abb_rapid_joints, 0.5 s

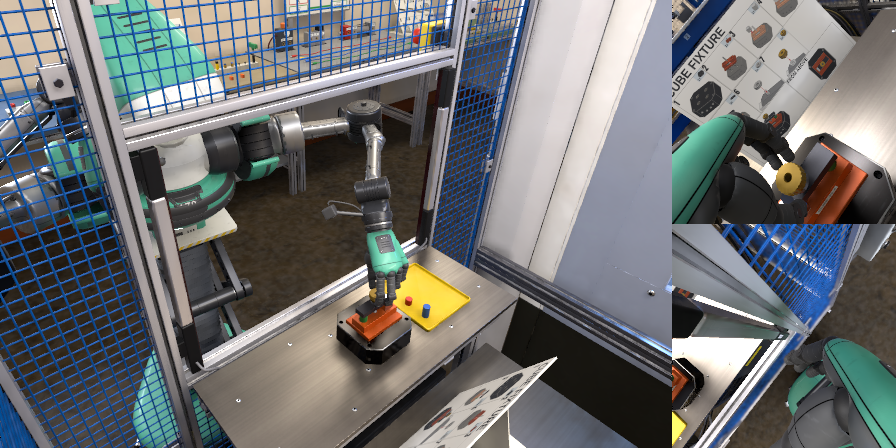R joints 107 58 -32 139 -58 108 -7, 281 -106 378, 18 79 -58, 35 -60 -72, 96, tips 15 -12 123, 21 106 124, 4 106 125, -13 107 122, -28 104 102. L joints 122 72 -112 113 79 -52 29, 541 257 133, -1 -1 -100, -96 30 1, 38, tips 15 -20 124, 24 -73 126, 6 -73 125, -10 -40 66, -22 -39 59. Torso joints 192. Base. Camera 1100 -258 821, -67 48 -56, 57 82 2
T_ROB_R: MoveAbsJ [106.6,57.8,-32.1,139.2,-58.2,108.5,-7.3], vmax, fine, tool0;
T_ROB_R: g_MoveTo 96.0;
T_ROB_R: Set_thumb [15.0,-12.0,123.1];
T_ROB_R: Set_index [21.1,105.7,124.2];
T_ROB_R: Set_middle [4.0,106.2,125.3];
T_ROB_R: Set_ring [-12.5,106.7,121.6];
T_ROB_R: Set_little [-28.1,104.4,102.2];
T_ROB_L: MoveAbsJ [121.7,71.9,-111.9,113.1,78.8,-52.2,28.8], vmax, fine, tool0;
T_ROB_L: g_MoveTo 38.2;
T_ROB_L: Set_thumb [15.3,-20.1,124.4];
T_ROB_L: Set_index [23.8,-73.4,125.6];
T_ROB_L: Set_middle [6.0,-73.1,125.3];
T_ROB_L: Set_ring [-10.0,-40.0,66.0];
T_ROB_L: Set_little [-21.7,-39.4,59.2];
Set_torso [192.1];
Set_base [0.0,0.0,0.0];

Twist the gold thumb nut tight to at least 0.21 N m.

T_ROB_L: MoveAbsJ [123.1,56.0,-113.9,114.0,62.2,-85.2,99.7], vmax, fine, tool0;
T_ROB_L: Set_thumb [15.4,-19.8,124.4];
T_ROB_L: Set_index [24.3,-73.8,125.6];
T_ROB_L: Set_middle [6.0,-73.2,125.2];
T_ROB_L: Set_ring [-10.0,-40.0,66.1];
T_ROB_L: Set_little [-21.6,-39.5,59.0];
Set_base [0.0,0.1,0.0];
